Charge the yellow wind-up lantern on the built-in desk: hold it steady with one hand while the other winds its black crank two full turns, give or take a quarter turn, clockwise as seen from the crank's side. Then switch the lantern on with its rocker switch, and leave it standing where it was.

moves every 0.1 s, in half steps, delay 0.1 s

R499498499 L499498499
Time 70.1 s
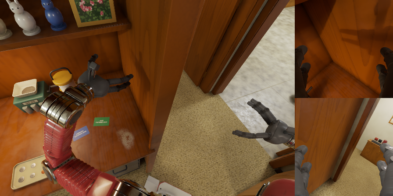C554 R604629324419507558552462577126t518426647i518574647m482574647r482426647e655672222 L468594352532529590588526460126t518574647i518426647m482426647r482574647e420651281

Le493496490
Le483488477
Le475480469
Le473478464
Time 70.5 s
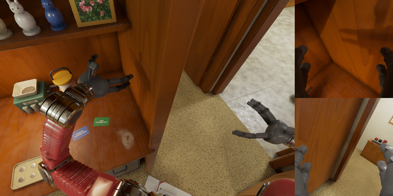C554 R604629324419507558552462577126t518426647i518574647m482574647r482426647e655672222 L468594352532529590588527460126t518574647i518426647m482426647r482574647e417648277

Le476478467
Le478478466
Le479478467
Le480476469
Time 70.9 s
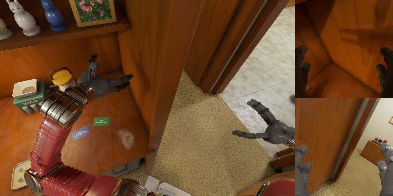C554 R604629324419507558552462577126t518426647i518574647m482574647r482426647e655672222 L468594352532529590588526460126t518574647i518426647m482426647r482574647e412643270

Le482476470
Le483476472
Le483474469
Le485474470
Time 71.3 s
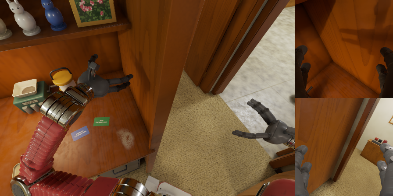C554 R604629324419507558552462577126t518426647i518574647m482574647r482426647e655672222 L468594352532529590588526460126t518574647i518426647m482426647r482574647e408638264

Le486474472
Le488476473
hold
hold
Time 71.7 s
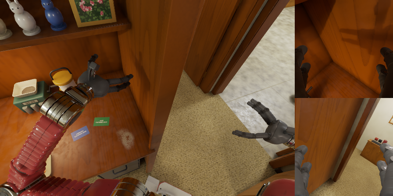C554 R604629324419507558552462577126t518426647i518574647m482574647r482426647e655672222 L468594352532529590588526460126t518574647i518426647m482426647r482574647e406633259

hold
L480508497
L456522495i500501500m500501500r500499500
L431538492t500496501i500507502m500507502r500493502
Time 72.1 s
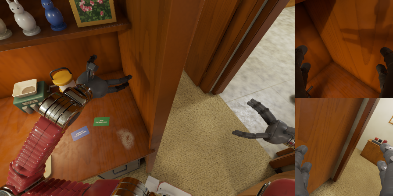C554 R604629324419507558552462577126t518426647i518574647m482574647r482426647e655672222 L464596351532529590588527460126t518574647i518426647m482426647r482574647e407637255

L417550489t500498500i500501500m500501500r500499500e523558424
L405558489500496497500t500497501i500504501m500504501r500496501
L403560489499490496500t500493502i500511503m500511503r500489503
L408558489496484493500t500499500i500499500m500499500r500500499
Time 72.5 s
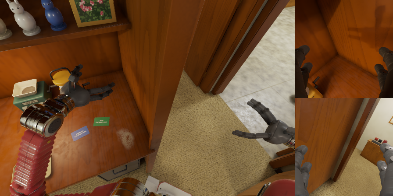C554 R604629324419507558552462577126t518426647i518574647m482574647r482426647e655672222 L446608349530529591589525462122t518570648i518432648m482432648r482568648e413649241

L408562489496480490500t500495501i500507502m500507502r500493502
L410560491496478487500t500503498i500495497m500495497r500505497
L410560496496476487500t500499500i500502500m500502500r500498500
L408562501493474487500t500490501i500513502m500513502r500486502
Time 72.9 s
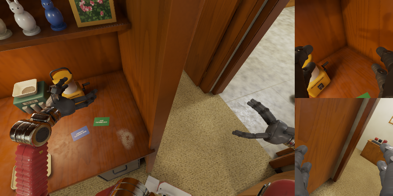C554 R604629324419507558552462577126t518426647i518574647m482574647r482426647e655672222 L426621348519529594596516476119t518568647i518433648m482433648r482566648e420657231

L412560505494472486500t500499499i500499499m500499499r500501499
L415560508493470484500t500497500i500501500m500501500r500498500
L421556513492468483500t500505498i500492497m500492497r500508497
L432550522493466482500t500502499i500496498m500496498
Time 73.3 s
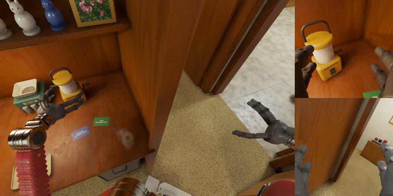C554 R604629324419507558552462577126t518426647i518574647m482574647r482426647e655672222 L410632349505532595600506493111t518564648i518437649m482437649r482562648e423661229

L443544528494464483500t500501499r500503498
L460534528494468486500i500500499m500500499
L474522525496474487500t500498500r500499500
L489512520496482490500i500502500m500502500r500499500
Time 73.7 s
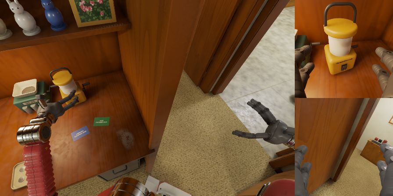C554 R604629324419507558552462577126t518426647i518574647m482574647r482426647e655672222 L399641355487537592599494516115t518565647i518434647m482434647r482565646e424663233

L494506514496486493500t500499500
L497500508r500499500
hold
L500498500
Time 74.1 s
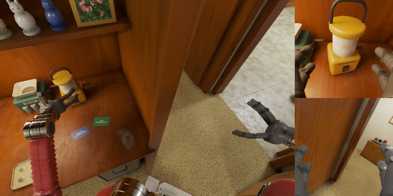C554 R604629324419507558552462577126t518426647i518574647m482574647r482426647e655672222 L397643358481539590597491524112t518564647i518435647m482435647r482564646e424664237

hold
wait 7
R500498500e496496496 Le500494494
Re493490493 Le503490492
Re492486489 L500500497e507488493
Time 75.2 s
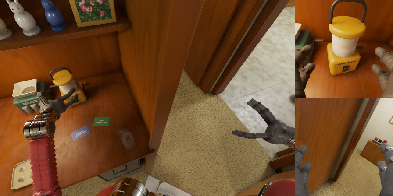C554 R604629324419507558552462577126t518426647i518574647m482574647r482426647e654671222 L398643358481539590597491524112t518564647i518435647m482435647r482564646e424663237

Re490486487 Le510488493
R500500500e489482486 Le510486493
Re487480484 Le511482492
Re486476483 Le511480492
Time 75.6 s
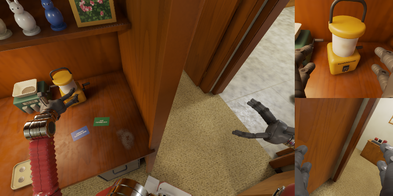C554 R604629324419507558552462577126t518426647i518574647m482574647r482426647e652667219 L398643357481539590597491524112t518564647i518435647m482435647r482564646e427660235

Re485474484 Le514478492
Re483472483 Le516476490
Re483470483 Le516474490
Re483468483 Le516472490
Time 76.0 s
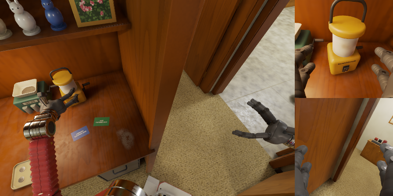C554 R604629324419507558552462577126t518426647i518574647m482574647r482426647e650663217 L398643357482539590597491524112t518564647i518435647m482435647r482564646e429657234

Re485468484 Le516472490
Re486468486 Le514472492
Re485468487 Le514472492
Re485468487 Le516472493
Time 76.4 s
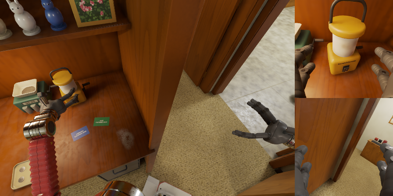C554 R604630324419507558552462577126t518426647i518574647m482574647r482426647e646656214 L398643357482539590597491524112t518564647i518435647m482435647r482564646e432651232

Re485466487 Le514470494
R500498497e485466490 Le513468493
Re485466490 Le511468494
Re486464491 Le511466494
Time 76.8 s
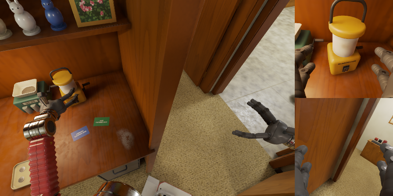C554 R604630324419507558552462577126t518426647i518574647m482574647r482426647e643649212 L398643357481539590597491524112t518564647i518435647m482435647r482564646e435644230

Re486464494 L500496500e513466496
Re486464494 Le513466496
R500498500e486464494 Le510466496
R500496500e489470497 Le507472496
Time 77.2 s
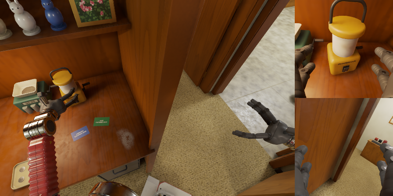C554 R604630324419507558552462577126t518426647i518574647m482574647r482426647e640641210 L398643358481539590597491524112t518564647i518435647m482435647r482564646e437637229

Re492476497 Le506478497
Re494484497 L499496499e504484499
Le501486499
hold
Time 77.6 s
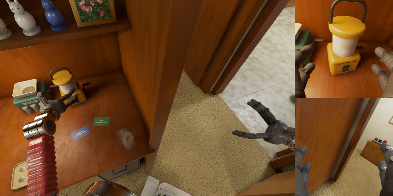C554 R604629324419507558552462577126t518426647i518574647m482574647r482426647e638636209 L398643358481539590597491524112t518564647i518435647m482435647r482564646e438632229

hold
hold
hold
E499501
E489516
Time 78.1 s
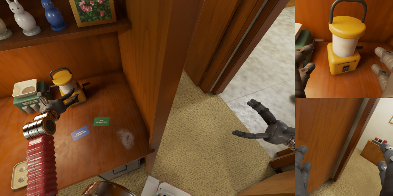C554 R604629324419507558552462577126t518426647i518574647m482574647r482426647e638635209 L397643357481539590597491524112t518564647i518435647m482435647r482564646e438631229

E472541
E456565
E451571
E462555
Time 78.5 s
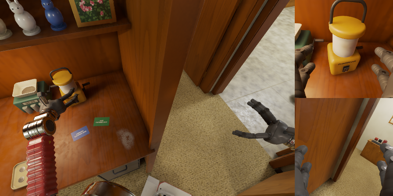C554 R604629324419507558552462577126t518426647i518574647m482574647r482426647e638635209 L397643357481539590597491524112t518564647i518435647m482435647r482564646e438631229

hold
hold
hold
hold
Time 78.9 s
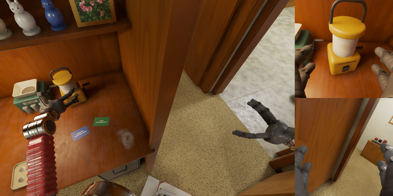C554 R604629324419507558552462577126t518426647i518574647m482574647r482426647e638635209 L397643357481539590597491524112t518564647i518435647m482435647r482564646e438631229

hold
hold
L498504513
L495510530500502500500t500499500i500502500m500502500r500498500
L490518548500506500500t500498501i500504501m500504501r500495501
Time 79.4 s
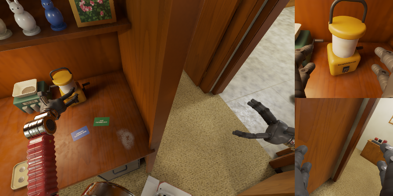C554 R605629324419507558552462577126t518426647i518574647m482574647r482426647e638635209 L397644360482539590597491523112t518564647i518436647m482436647r482564646e438631231

L486522562501508498500t500491501i500514502m500514502r500485502
L485524567501508498500t500498500i500502500m500502500r500497500
L487524568500508500500t500498499i500502499m500502499r500499499
L489522557t500500499i500499499m500499499r500502499
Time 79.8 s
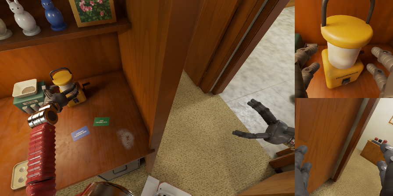C554 R604629324419507558552462577126t518426647i518574647m482574647r482426647e638635209 L395649372487539591598490518099t518559647i518443648m482443648r482555647e432628240

L491518547t500498499i500502499m500502499r500498499
L494512534t500496500i500504500m500504500r500497500
L496508524t500493501i500509501m500509501r500490501
L498502513t500484501i500522500m500522500r500478500
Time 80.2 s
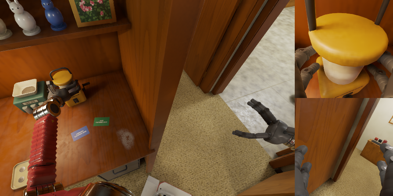C554 R604629324419507558552462577126t518426647i518574647m482574647r482426647e638635209 L393653382488539591598490517093t518555647i518446647m482446647r482554647e429625251

Lt500499500i500500499m500500499r500501500
Li500494499m500494499
Lt500502500i500508499m500507499r500492499
Lt500483499i500534494m500531496r500466494
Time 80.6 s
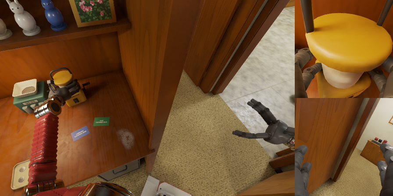C554 R604629324419507558552462577126t518426647i518574647m482574647r482426647e638635209 L393653383488539591598490517086t518552647i518451647m482450647r482550647e429625252

Lt500467496i500552486m500550488r500448486
Lt500498500i500504500m500504500r500495500
Lt500484498i500523496m500524497r500474496
Lt500470495i500541487m500542489r500456488
Lt500462491i500551480m500552482r500446481
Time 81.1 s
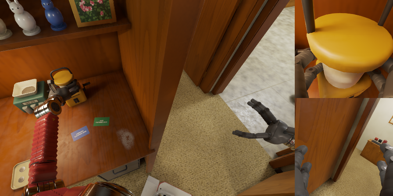C554 R605629324419507558552462577126t518426647i518574647m482574647r482426647e638635209 L393653383488539591598490517072t518548647i518459647m482455647r482545647e429625252

Lm500553482
hold
Lt500465492
hold
R497498498t500502500i500499500m500499500r500501500 L499496497
R491500492505496496500t500505500i500495500m500495500r500505500 L499484497
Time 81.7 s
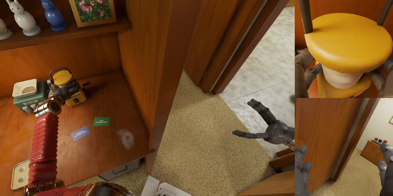C554 R604629324419507558552462577126t518427647i518573647m482573647r482427647e638635209 L393653383488540591598491517070t519545646i518459647m482455646r482543646e429625252

R482502484511490490500t500508500i500492500m500492500r500508500 L499470497
R472506473517482485500t500510500i500490500m500490500r500510500 L505464496503506499500
R465510465521478483500t500510500i500490500m500490500r500510500 L512472489503512499500
R457510463524476482500t500508500i500489500m500489500r500511500 L520480480500524500500e469468478
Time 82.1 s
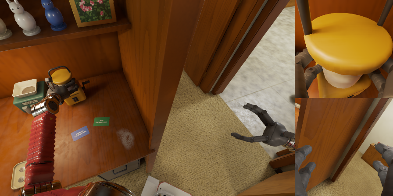C554 R599631319414509550539450577108t518438647i518562647m482562647r482438647e638636209 L394649382492539592599490513070t519545646i518459646m482455646r482543646e426623250

R451510461525476480500t500506500i500489500m500489500r500511500 L527482472500532500500e467466474
R452510464525476480500t500505500i500489500m500489500r500511500 L537482465502536501500
R449512465525476480500t500505500i500489500m500489500r500511500 L547488457501538498500
R446510465525476480500t500507500i500489500m500489500r500511500 L556486451501540498500
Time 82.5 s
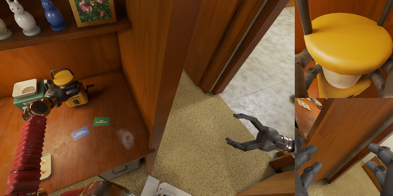C554 R589634311408514537518432571087t518446647i518549647m482549647r482451647e636636208 L403647375514539591599490489070t519545646i518459646m482455646r482543646e422618244

R446510465523476479500t500508500i500489500m500489500r500511500 L558486447503538499500
R445510467523476479500t500508500i500489500m500489500r500511500 L564488442502538501500
R444510468523476479500t500508500i500489500m500489500r500511500 L568492439500536500500
R440510468525476480500t500509500i500488500m500488500r500512500 L571492439500536500500
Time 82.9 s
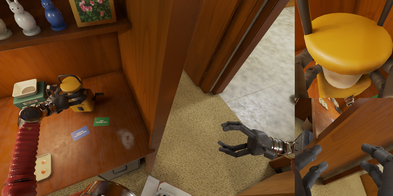C554 R577637304405523524496420559065t518455647i518536647m482536647r482464647e635636209 L416645363538539584592491463070t519545646i518459646m482455646r482543646e423619237

R441508469525476480500t500508500i500493500m500493500r500507500 L571494439499534497500
R440510468525476480500t500509500i500494500m500494500r500506500 L571494439499534497500
R440510471523476479500t500510500i500496500m500496500r500504500 L569494438500532500500
R439510472522476481500t500511500 L568496439500532500500
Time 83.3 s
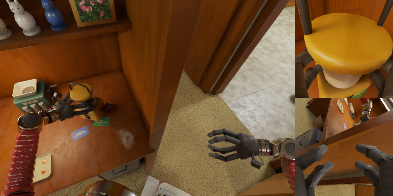C554 R564640297406533512475413542045t518466647i518528647m482528647r482472647e634637211 L431645350557539573581491442070t519545646i518459646m482455646r482543646e424619229

R441508474524476482500t500508498i500486496m500486496r500514496 L570496440500532500500
R438510474525476480500t500501500i500499500m500499500r500501500 L573496440500532500500
R440510475525476480500t500501500i500500499m500500499r500500499 L571496439500532500500
R441510476523476479500i500506501m500506501r500494501 L568498439499532497500
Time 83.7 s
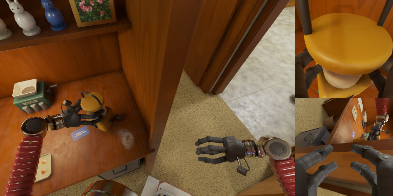C554 R552643292410544503457412520034t518472647i518523646m482523646r482477646e631637215 L447645337571539558566491425070t519545646i518459646m482455646r482543646e425618223

R441510476523476479500 L570500440499534497500
R440510478525476480500 L573500440500536500500
R441512481525476480500 L571500441500536500500
R443512482525476480500 L569500442500538500500
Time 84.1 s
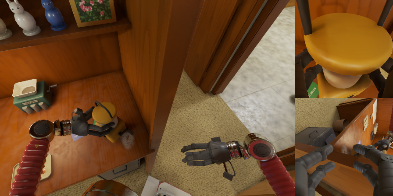C554 R540646287418557497443418497036t518474647i518526646m482526646r482474646e627636221 L462645325583539539546491411070t519545646i518459646m482455646r482543646e425618221

R446512484525478480500 L564502446498538499500
R449514483523478479500 L558502452500538500500
R452514486523476479500 L551504459500538500500
R453514488525476480500 L543504466500538500500
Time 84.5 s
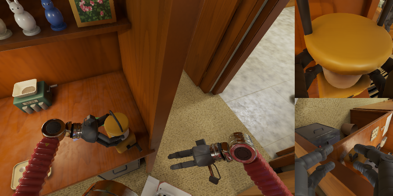C554 R529650284428569495434430473036t518474647i518526646m482526646r482474646e622635229 L475647314591539515520491402070t519545646i518459646m482455646r482543646e423617223

R453514491525476480500 L535504472500536500500e511520538
R456514491525476480500 L525506480500528500500e531538530
R459516490522478481500 L519508486500520500500e541544522
R464516493518482483500 L510514492e549546513
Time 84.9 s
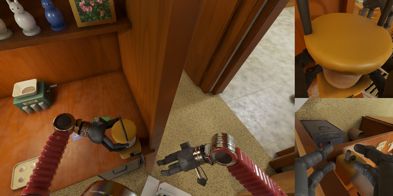C554 R520654282439579496432446450036t518474647i518526646m482526646r482474646e617633236 L481649309592539496499491400070t519545646i518459646m482455646r482543646e428623229

R464518496514486490500 L502520497e564552508
R469522499509492494500 L498522499e576556509
R474522500 L500518500e575550513
R484512499 L503508499e550530511
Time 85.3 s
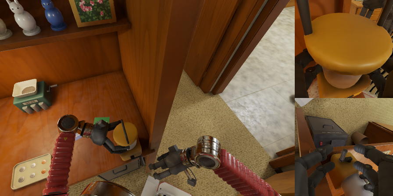C554 R513659282444583498433453442036t518474647i518526646m482526646r482474646e611633239 L481653308592539495498491400070t519545646i518459647m482455646r482543646e442634231

L500504500498500499500
R499498502
hold
R499500502t500502500i500499500m500499500r500501500
R495506508t500505500i500496500m500496500r500504500
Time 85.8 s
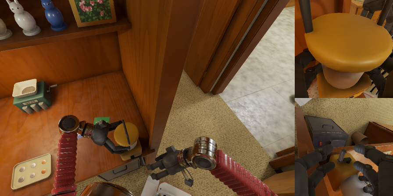C554 R513659282444583498433453442036t518474647i518526646m482526646r482474646e611633239 L481653308592539495498491400070t519545646i518459647m482455646r482543646e445635232

R487516513499502502500t500509500i500492500m500492500r500508500
R476530518t500510500i500490500m500490500r500510500
R470542516t500505500i500496500m500496500r500504500
R468542513t500504500i500496500m500496500r500504500
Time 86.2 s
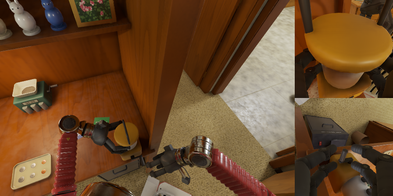C554 R509664285443582498433452443018t518484647i518518646m482518646r482482646e607633239 L481653308592539495498491400070t519545646i518459647m482455646r482543646e445635232

R474536507t500503499i500497499m500497499r500503499
R480526501t500510496i500486495m500486495r500514495
R487518501500502500500t500501500i500499500m500499500r500501500
R492508502t500502499i500497499m500497499r500503499
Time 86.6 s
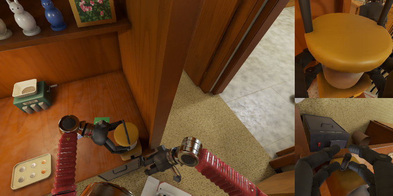C554 R505671286443582498433452443004t518490645i518510644m482511644r482490644e603633239 L481653308592539495498491400070t519545646i518459647m482455646r482543646e445635232

Rt500495502i500504503m500504503r500496503
hold
hold
hold
hold
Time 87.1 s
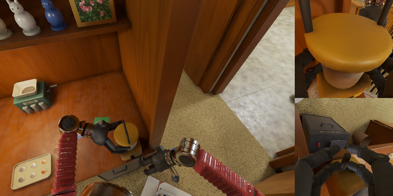C554 R504672286443582498433452444011t518486646i518514647m482514647r482486647e603634239 L481653308592539495498491400070t519545646i518459647m482455646r482543646e445635232

R498496499
hold
hold
R499498502
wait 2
Re505496508
Re514488519
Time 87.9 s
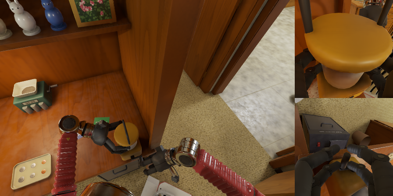C554 R504672286443582498433452444011t518486646i518514647m482514647r482486647e603633239 L481653308592539495498491400070t519545646i518459647m482455646r482543646e445635232

R500498500e520482527
R500502500e517486521
R500512500e507494507
R494522498498500503500
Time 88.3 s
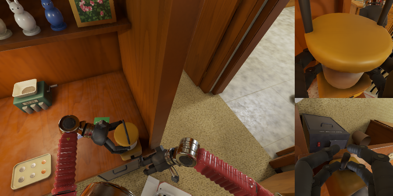C554 R504672286443582498433452444011t518486646i518514647m482514647r482486647e606631243 L481653308592539495498491400070t519545646i518459647m482455646r482543646e445635232

R484526495497500505500
R475526491497500508500
R464522489497500512500
R458516484496500514500
